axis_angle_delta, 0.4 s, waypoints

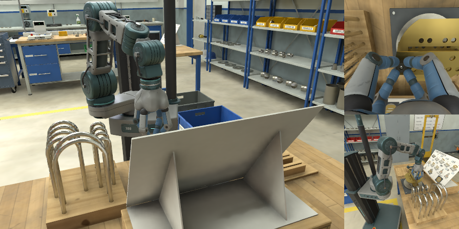R 443 117 170, 0 0 -100, 41 91 0, 20, tips 0 -20 156, 19 0 157, 0 19 157, -20 0 157. Base. Camera 1240 204 561, -93 -3 -37, -2 100 -2

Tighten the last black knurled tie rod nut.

position: 0.0 -0.1 0.0; rotation: 0.00 0.00 -1.00 55.7; gripper: 0.5; thumb: 0.0 1.1 -0.5; index: -1.9 0.0 -1.0; middle: 0.0 -1.8 -1.0; ring: 2.0 0.0 -1.0
base: 0.0 0.0 0.0
